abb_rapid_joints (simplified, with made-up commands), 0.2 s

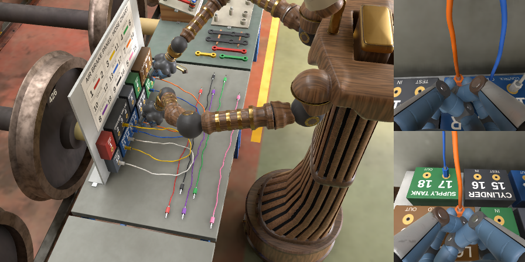R joints 38 99 -114 97 63 -50 27, 856 -194 203, 53 2 -85, 57 73 37, 0, tips 0 28 134, -29 2 101, 4 16 174, -15 -4 174. L joints 18 85 -116 80 56 -53 33, 857 20 67, 49 -3 -87, -57 75 -34, 0, tips 0 -28 135, -29 -2 100, 4 -17 174, -14 4 173. Torso joints 435. Base. Camera 221 1337 1705, 17 -62 -77, -98 -22 -4
T_ROB_R: MoveAbsJ [38.0,99.3,-114.4,97.1,62.7,-49.7,27.1], v10, fine, tool0;
T_ROB_R: g_MoveTo 0.0;
T_ROB_R: Set_thumb [0.0,28.0,134.0];
T_ROB_R: Set_index [-29.2,1.9,100.6];
T_ROB_R: Set_middle [4.3,15.9,173.7];
T_ROB_R: Set_ring [-14.7,-4.5,173.9];
T_ROB_L: MoveAbsJ [17.8,84.7,-116.0,80.3,56.1,-52.9,32.9], v10, fine, tool0;
T_ROB_L: g_MoveTo 0.0;
T_ROB_L: Set_thumb [0.0,-28.1,135.2];
T_ROB_L: Set_index [-29.5,-1.8,100.3];
T_ROB_L: Set_middle [3.7,-16.6,173.6];
T_ROB_L: Set_ring [-14.5,4.4,173.5];
Set_torso [434.7];
Set_base [0.0,0.0,0.0];

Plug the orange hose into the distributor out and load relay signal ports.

T_ROB_R: MoveAbsJ [37.9,99.0,-114.4,96.5,62.0,-49.3,27.0], v30, fine, tool0;
T_ROB_R: Set_thumb [0.0,34.5,121.5];
T_ROB_R: Set_index [-25.4,0.0,113.9];
T_ROB_R: Set_middle [-3.5,3.4,165.9];
T_ROB_R: Set_ring [-4.0,4.4,167.7];
T_ROB_L: MoveAbsJ [17.7,84.6,-115.9,79.4,56.4,-52.4,31.7], v30, fine, tool0;
T_ROB_L: Set_thumb [0.0,-34.5,121.0];
T_ROB_L: Set_index [-25.5,0.0,113.0];
T_ROB_L: Set_middle [-3.8,-4.3,166.9];
T_ROB_L: Set_ring [-3.7,-4.1,167.0];
Set_base [0.1,0.1,0.0];
